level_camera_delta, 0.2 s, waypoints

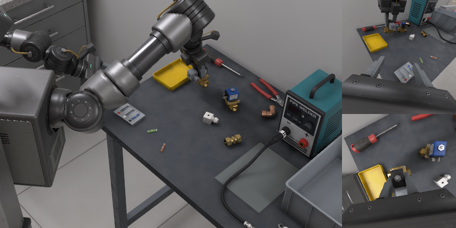R 120 1263 1485, 23 96 18, 57 2 -82, 30. L -156 1239 1396, 87 48 8, 3 11 -99, 76. Camera 1360, 1 71 71, 100 -2 0

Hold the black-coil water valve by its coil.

R453497482502516502471 L500500500
